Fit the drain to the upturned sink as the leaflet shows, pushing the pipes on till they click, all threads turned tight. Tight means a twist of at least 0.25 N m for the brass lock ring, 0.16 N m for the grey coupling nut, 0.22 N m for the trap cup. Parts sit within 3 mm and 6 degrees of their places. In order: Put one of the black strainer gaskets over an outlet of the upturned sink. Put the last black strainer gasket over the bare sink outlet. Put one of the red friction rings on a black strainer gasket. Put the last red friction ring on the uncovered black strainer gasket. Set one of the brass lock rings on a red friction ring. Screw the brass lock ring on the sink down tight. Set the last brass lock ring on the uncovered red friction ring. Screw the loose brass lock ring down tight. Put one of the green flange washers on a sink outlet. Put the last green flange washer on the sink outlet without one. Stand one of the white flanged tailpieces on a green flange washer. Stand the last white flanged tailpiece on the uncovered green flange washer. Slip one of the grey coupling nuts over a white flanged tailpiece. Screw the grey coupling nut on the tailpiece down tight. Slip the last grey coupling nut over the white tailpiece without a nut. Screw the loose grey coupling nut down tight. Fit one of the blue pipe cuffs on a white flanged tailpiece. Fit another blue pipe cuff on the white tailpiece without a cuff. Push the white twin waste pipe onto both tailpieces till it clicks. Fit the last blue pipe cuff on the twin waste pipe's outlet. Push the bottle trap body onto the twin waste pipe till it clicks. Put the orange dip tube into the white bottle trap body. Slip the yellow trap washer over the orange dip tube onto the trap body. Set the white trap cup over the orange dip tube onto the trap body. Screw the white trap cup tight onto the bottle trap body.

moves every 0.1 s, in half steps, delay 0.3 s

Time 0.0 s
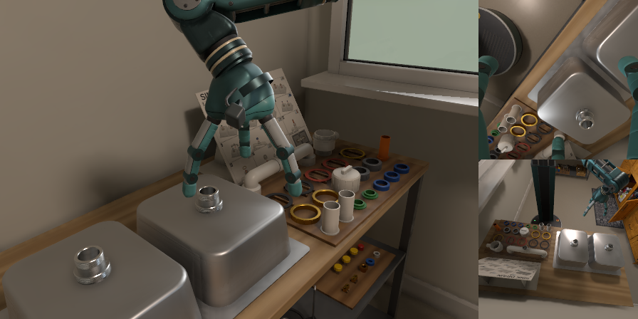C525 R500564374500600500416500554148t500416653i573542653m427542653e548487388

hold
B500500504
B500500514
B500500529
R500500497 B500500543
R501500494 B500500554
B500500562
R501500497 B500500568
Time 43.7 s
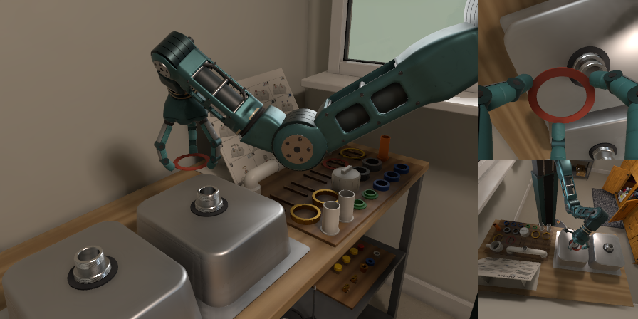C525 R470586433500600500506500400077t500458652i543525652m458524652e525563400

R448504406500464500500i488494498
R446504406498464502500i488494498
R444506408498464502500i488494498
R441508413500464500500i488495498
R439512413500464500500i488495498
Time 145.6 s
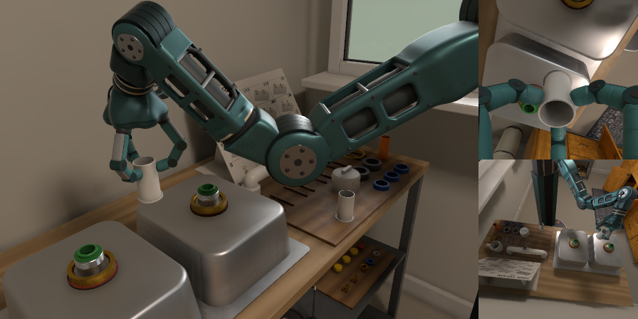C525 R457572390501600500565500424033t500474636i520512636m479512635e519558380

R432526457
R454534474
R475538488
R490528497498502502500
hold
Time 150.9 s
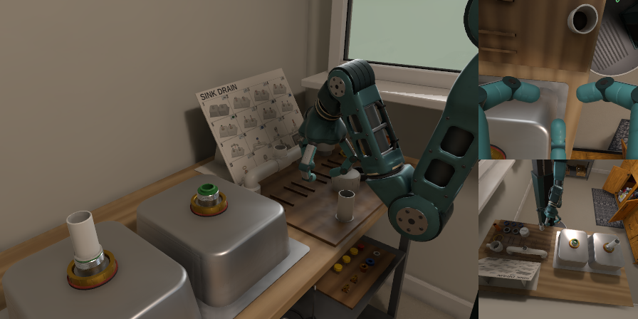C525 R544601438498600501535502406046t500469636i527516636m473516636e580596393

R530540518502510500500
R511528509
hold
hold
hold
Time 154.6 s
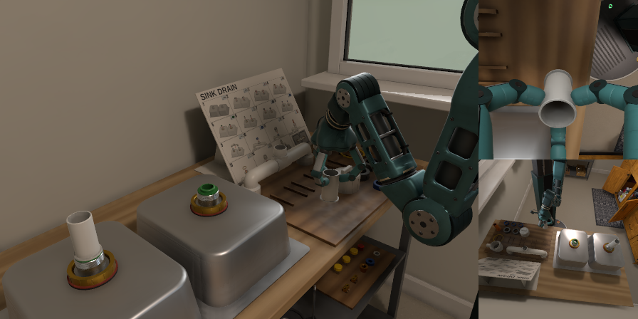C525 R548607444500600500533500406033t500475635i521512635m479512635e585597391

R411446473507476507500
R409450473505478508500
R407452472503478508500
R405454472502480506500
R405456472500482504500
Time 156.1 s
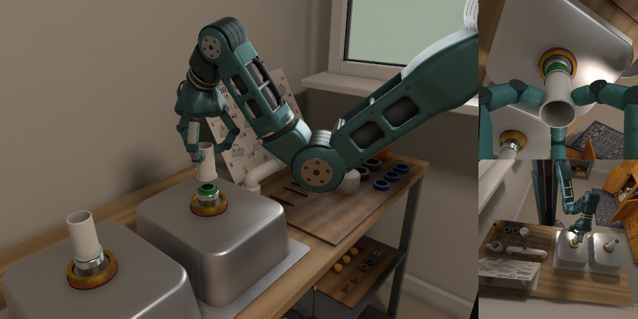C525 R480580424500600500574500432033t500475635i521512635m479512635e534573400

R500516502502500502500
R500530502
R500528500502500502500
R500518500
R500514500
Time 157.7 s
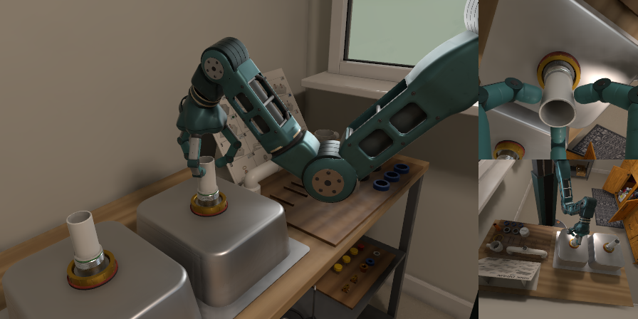C525 R480588425499600502574502432043t500470636i526515636m474515636e538577398

hold
R500482500498500498500
R502462502t500498503i503502504m497502504
R507446509498502502500t500494508i507504511m493504511
R516440521500506506500t500492511i507504511
R538452547502512506500
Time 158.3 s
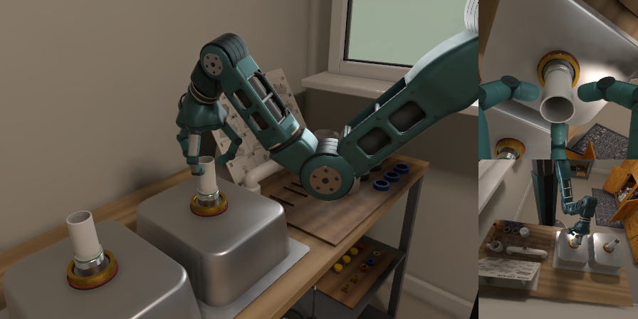C525 R480585425500600501574501432049t500467637i528516637m472516637e537576399

R558472573504520506500t500498503m499501502
R571490584504522506500
R575502582502522506500
R577510578502524504500
R578516572502524500500t500499500
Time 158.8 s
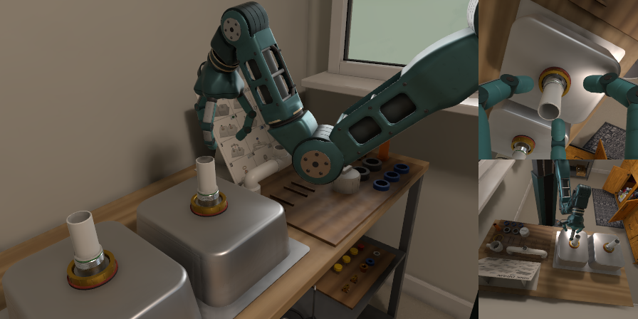C525 R490573437494600503565506424066t500459649i536521649m464521648e535572406

R580518570500522496500
R582520567498522494500
R586522567496522494500
R588526565496522494500
R587526561496524494500
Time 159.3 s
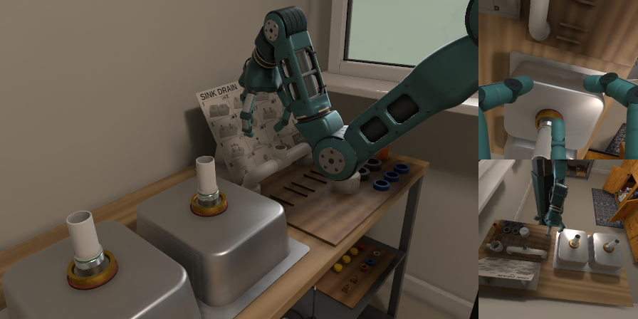C525 R512577458494600505547507412067t500459648i536521649m464521648e548577417

R587526559496524494500
R587530557496522496500
R589532555498522498500
R589532555500522498500
R589534553500522498500
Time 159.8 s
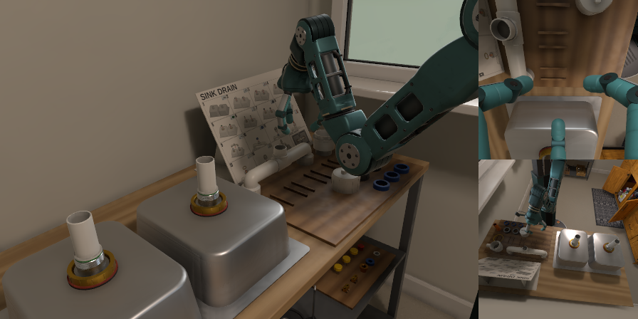C525 R536584475499600500527501404067t500459648i536521649m464521648e561580425

R589536553502522500500
R589536553502522500500
R587538553500522498500
R585540553502520498500
R585544553502520500500
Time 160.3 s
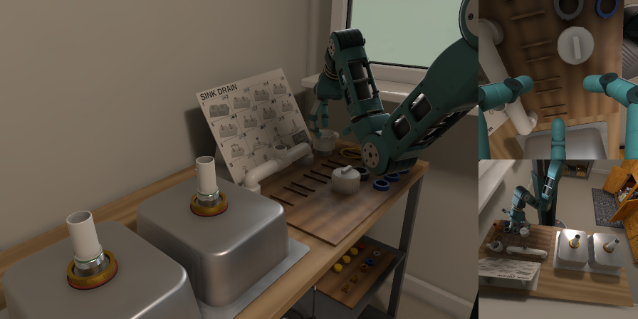C525 R561594490500600500506500400067t500459648i536521649m464521648e575583428

R585548551502520500500
R581550554502520500500
R577554552502520500500
R568560549502518498500
R558564543502516498500
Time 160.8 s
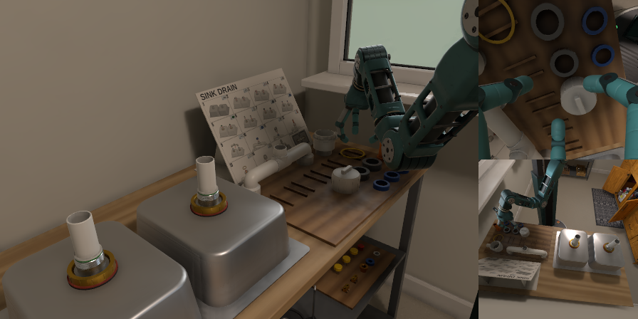C525 R584606505500600499486499401067t500459648i536521649m464521648e586582431

R536556527502510500500
R515540513502504500500
R502522504
hold
hold
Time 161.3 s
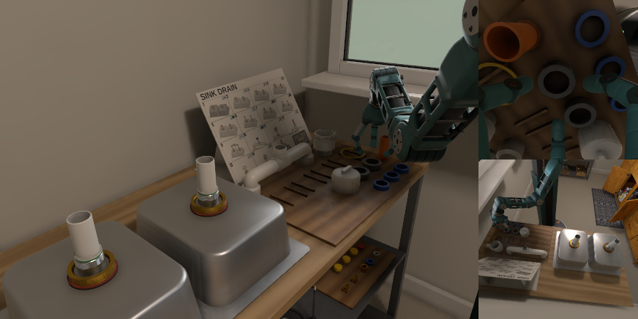C525 R600622515500600499473499404067t500459648i536521649m464521648e593580435

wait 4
R498498500
hold
hold
R500500500
R500502500
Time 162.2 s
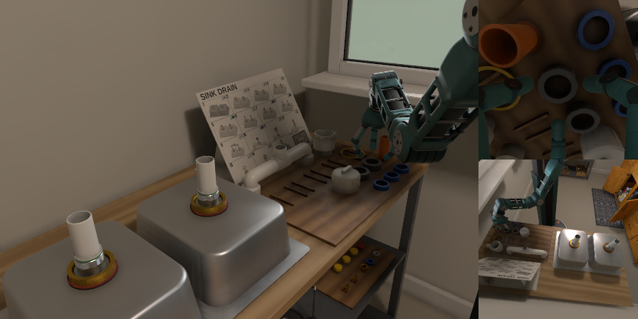C525 R599623515500600500473500404067t500459648i536521649m464521648e593580434

R502514500
R502526502
R502534502
R500534500
R500530498
R500522500
R500512500
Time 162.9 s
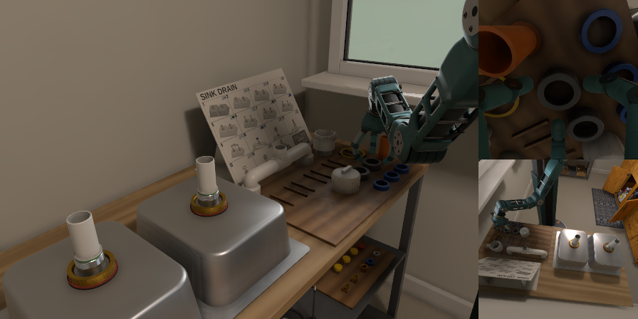C525 R600628516500600500473500404067t500459648i536521649m464521648e593581434

hold
hold
Rt500502497i498499496m503499496
Rt500505493i496497493m504497493
Rt500506493i496498493m504498493
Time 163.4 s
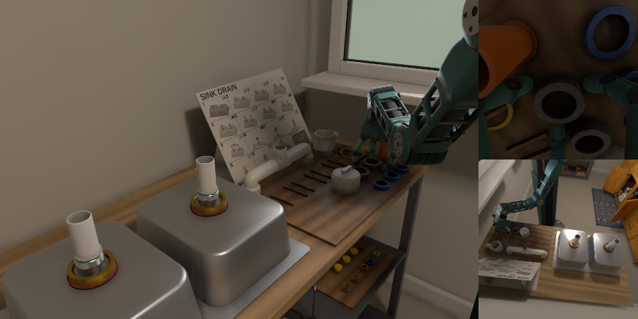C525 R600633516500600500473500404067t500459648i536521649m464521648e593581433

Rt500504494i496498493m504498493
Rt500502497i496498494m504498494
Rt500501503i497499500m502499500
Rt500503504i494496500m506496500
Rt500508502i489494499m511494499
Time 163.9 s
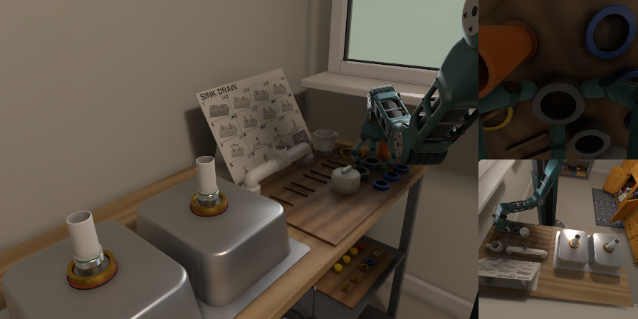C525 R600633516500600500473500404055t500464640i531518640m469518639e593581433

Rt500509498i488493496m512493496
Rt500509497
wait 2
R498478498
R490454497500498500500i489493496m510494496
R467436491500494500500
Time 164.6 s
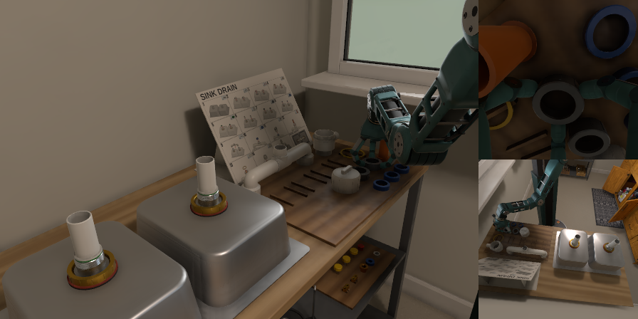C525 R600633516500600500473500404052t500465645i530517641m471517641e593581433

R442430481500488500500
R424432474500482500500
R413440469498480500500t500510496i489493496
R411446463498480500500
R410452459500480500500
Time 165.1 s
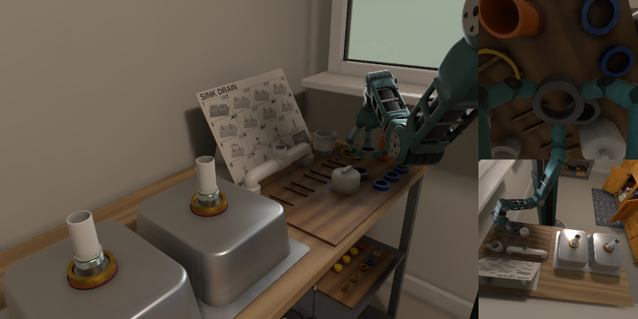C525 R593620514500600500477500403052t500465645i530517641m471517641e590581433

R410456455500478500500
R410458453498478500500
R411460449498478500500
R413460447498478500500
R415464443498476502500
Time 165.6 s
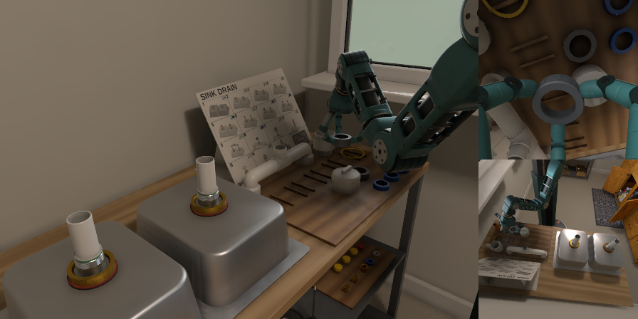C525 R568606503501600501497501400052t500466645i530517641m471517641e580582430

R417464439498476502500i490493496m510494497
R418466437498478500500
R418466435500478500500
R418468433500476500500
R422470430498476500500i490493497
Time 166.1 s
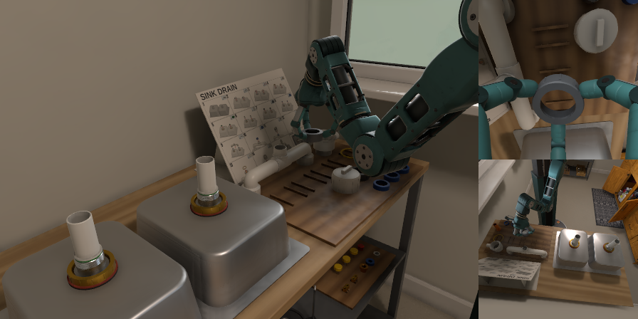C525 R544595488500600500519500402052t500466645i530517641m471517641e569582427

R424472428498476500500
R424472426498476502500
R425472424500476502500
R425472422500476502500
R427474422500476502500i490493496m509494497
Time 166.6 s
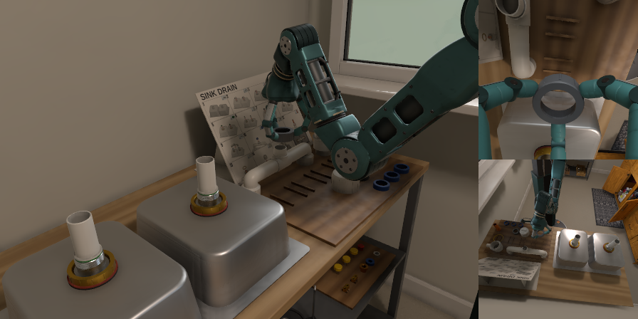C525 R522587469501600500540500409052t500466645i530517642m471517641e557580421

R429476422500476502500i490493496m509494497
R429478420500476504500i490493496m509494497
R429478420500476504500i490493496m509494497
R429478420500478502500i490493497m509494497
R429478420498478498500i490493497m509494497
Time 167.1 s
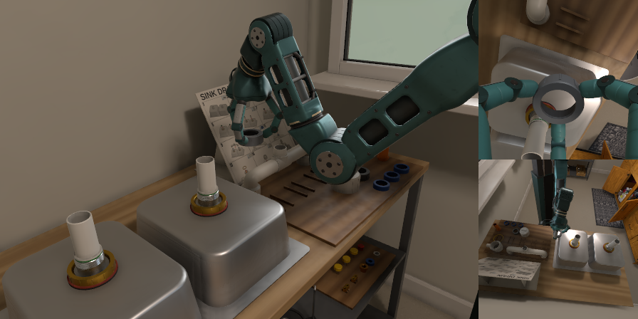C525 R502579447499600501560502420052t500466645i530517642m471517641e544577413

R429480418498476498500t500510495i490493496m509494496
R429482418498476498500i490493496m509494497
R429482418498476498500i490493496m509494497
R429484420498476498500i490493496m509494497
R427486420500476500500i490493496m509494497
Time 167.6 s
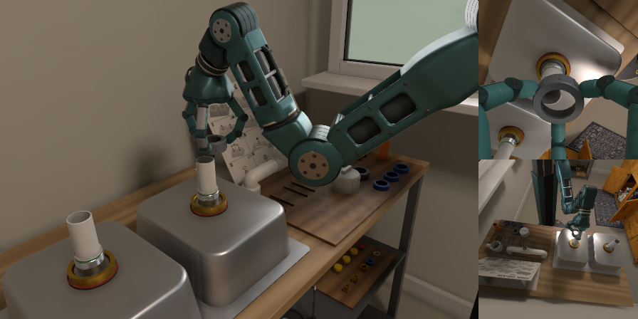C525 R482574425499600501577501436052t500466645i530517642m470517642e532571401

R427486420500476502500i490493496m509494497
R427488420500476502500i490493496m509494497
R425492420498476502500i490493496m509494496
R423496422498476502500i490493496m509494496
R421500424500476502500i490493496m509494496
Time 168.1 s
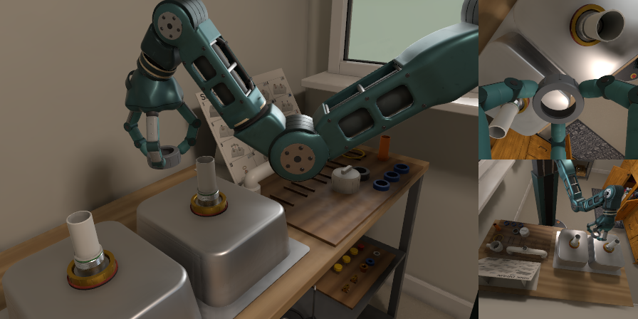C525 R462569402501600500589499455052t500466644i530517642m470517642e521561389

R424510430500476502500i490493496m509494497
R431520438498478502500i490493496m509494497
R455530460498486502500i490493496m509494497
R476532482500494502500i490493496m509494496
R492522497i490493496m509494496
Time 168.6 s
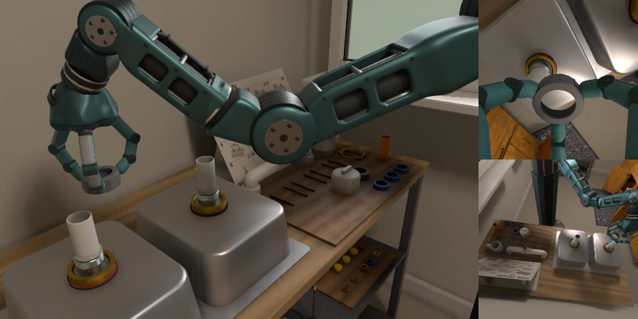C525 R441569381501600500597499477052t500466644i530517642m471517642e513547379

Ri490493496m509494496
R500500502498500502500i490493496m509494496
Ri490493496m509494496
Ri490493496m509494497
R500504500i490493496m509494497
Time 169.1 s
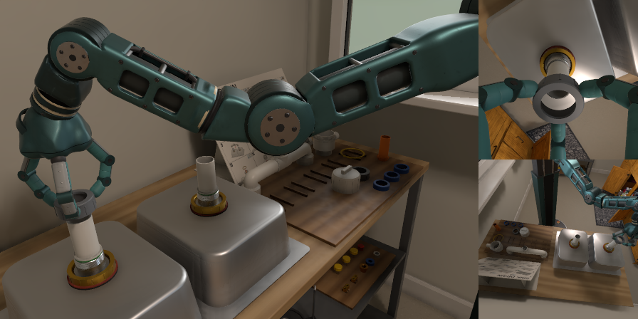C525 R434575375501600500599499484052t500466644i530517642m471517642e512544376

R500520502502500502500i490493496m509494497
R498536502504500504500i490493496m509494496
R498548502502500504500i490493496m509494496
R500556500i490493496m509494496
R500558500i490493496m509494496
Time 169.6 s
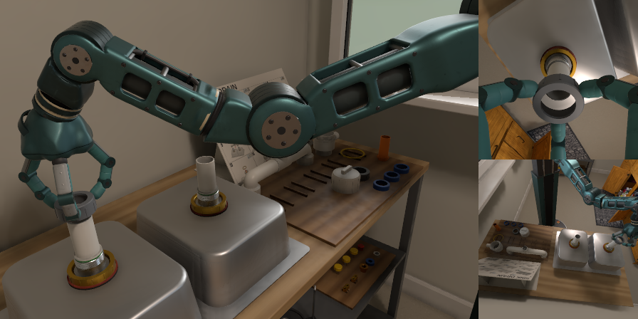C525 R434577375500600500599500484052t500466644i530517642m470517642e513545376

R500554500i490493496
R502546500i490493496m509494497
R500536500i490493496m509494497
R500526500i490493496m509494497
R500516500500502500500i490493496m509494496
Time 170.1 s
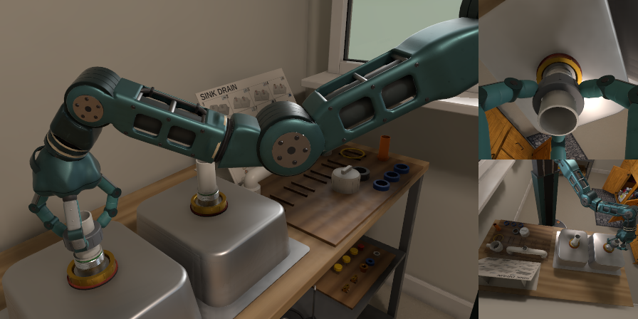C525 R434592375498600501599502484052t500466644i530517642m471517642e516552376

R500508500500516502500i490493496m509494496
R500502500500530502500i490493496m510494496
R500500500500536500500
R500500500500536498500
R500500500500536500500
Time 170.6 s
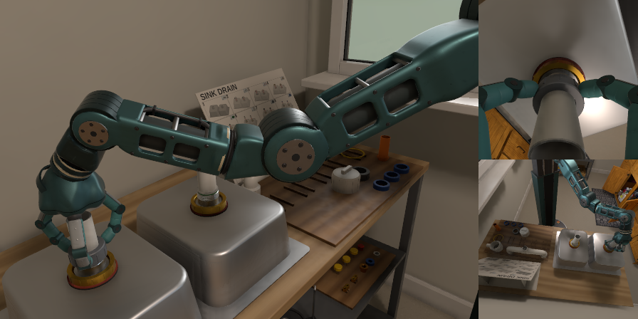C525 R434598375498600501598503479052t500466644i530517642m470517642e517554376

R500500500502536500500
R500500500502536500500
R500500500500536500500
R500500500500536500500
R500500500500534500500t500508497i492495498m507495498
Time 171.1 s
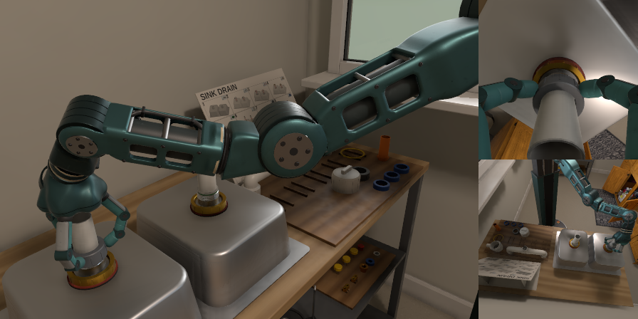C525 R434598375498600502585503447052t500466644i530517642m470517642e515550373

R500500500500520500500t500503499i497498499m503498499
Rt500500501i500500501m500500501
R500500500500502500500t500499502i501501502m499501502
Rt500498503i501501503m499501503
Rt500499503i502501504m498501504
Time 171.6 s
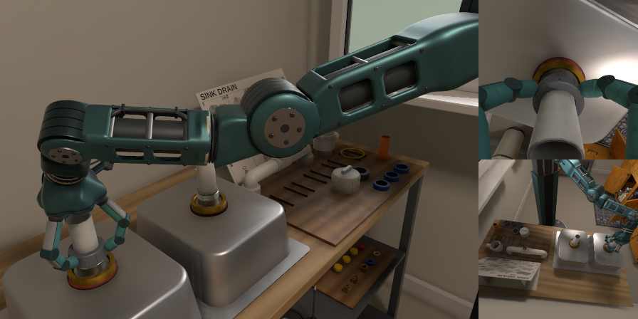C525 R434598375499600502566503425053t500465644i530518643m470517642e512541370

Rt500497504i502501505m498501505
Ri502501502m498501503
Rt500497500m498501501
Ri501501500
R500498502500498500500t500494503i505503504m495503504
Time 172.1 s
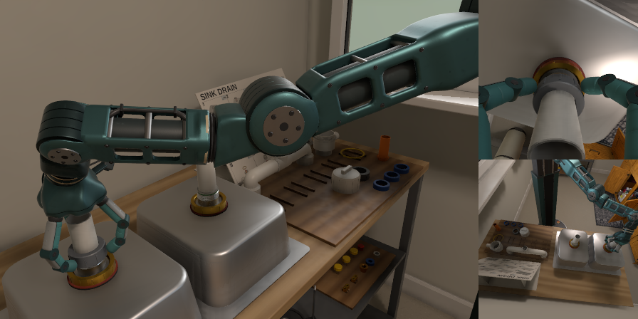C525 R434598375499600503565503424061t500462649i534520649m467519648e512541370

R500498500500488500500t500489503i509505504m491505504
R500498500500478498500t500485503i513507503m487507503
R500494500498470498500t500484501i514508501m485508501
R500494500498466500500t500487500i513507500m487507500
R500494500498466500500
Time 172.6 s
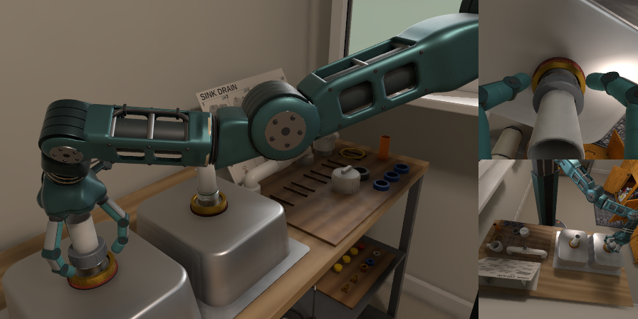C525 R434598375499600502570502428079t500452652i541524652m459524652e512543370

R500494500498464498500
R500494500500464498500
R500494502500466500500t500499500
R500494500498468500500
R500496500498474500500
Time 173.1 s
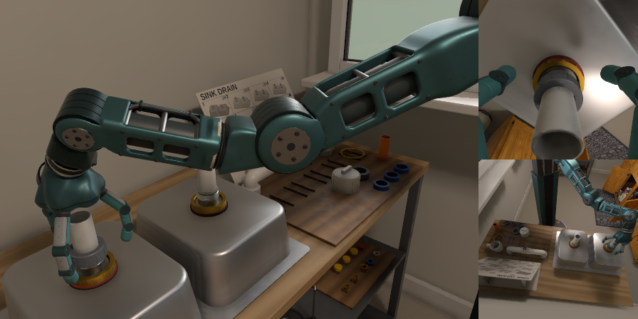C525 R434596375500600501589501455111t500436652i555532652m445532652e515549373

R498498500498486500500
hold
R500500500
R502500500500500500500
hold
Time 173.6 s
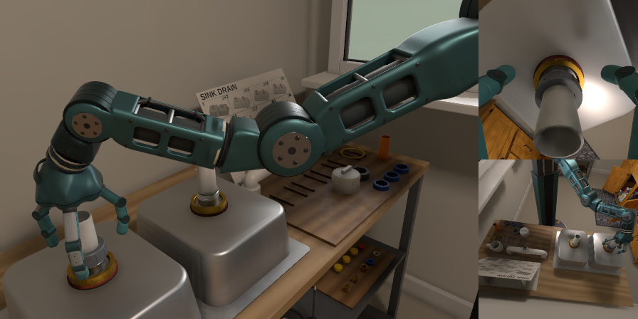C525 R434595375500600500597500475112t500436652i555532652m445532652e516552376

hold
R514500505
R531500509
R543500514
R547500514
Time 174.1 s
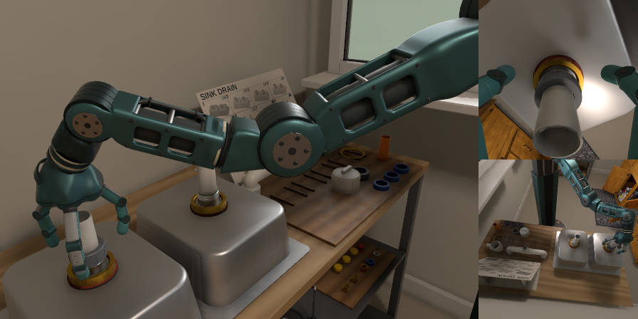C525 R435595375500600500597500476112t500436652i555532652m445532652e516552376

R549500514
R549500510
R548502500
R547502488t500504500
R542500472
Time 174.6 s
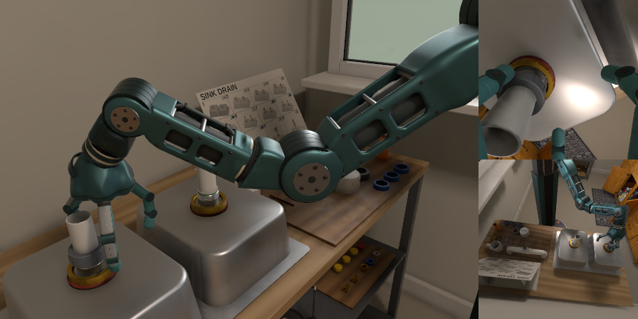C525 R447595379499600500597501475113t500434652i555532652m445532652e523564378

R533500457t500505501
R516502447
R497502442500496498500
R480502450t500497500
R466502459t500496500
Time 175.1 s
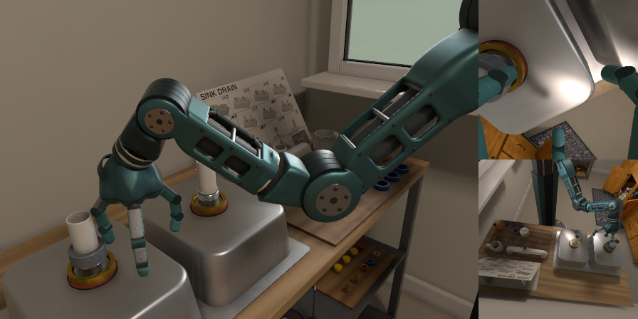C525 R458595374499600500597501474109t500439653i555532652m445532652e531572376

R456500476t500494499
R449500490t500492499
R449498510t500491499
R454498526t500492499
R465500541t500494499
